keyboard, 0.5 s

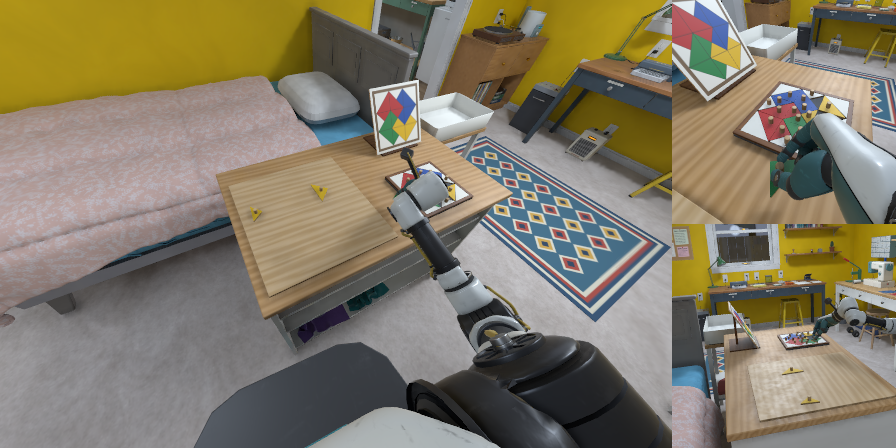R 241 503 539, -33 83 46, 81 0 58, 1, tips 15 35 125, 16 59 125, 6 43 72, -10 41 64, -21 40 58. Base. Camera 579, 3 79 62, 100 -4 0

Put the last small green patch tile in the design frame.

> d84 w17 e42 x1
